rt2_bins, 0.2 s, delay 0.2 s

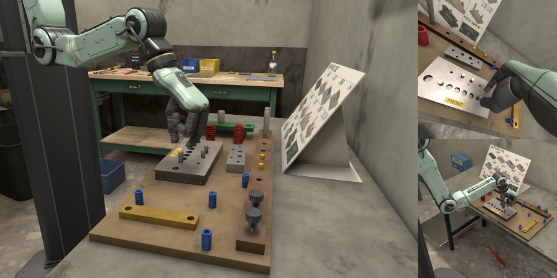R 478 306 106, -13 -15 -98, 72 66 -19, 7, tips 19 38 149, 21 76 150, 8 52 89, -13 48 79. Base. Camera 1065 107 321, -86 39 -33, 41 91 2

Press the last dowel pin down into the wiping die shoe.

0 133 133 123 128 128 128 237 128 128 128 128 128 128 128 128 128 128 128 128 128 128 128
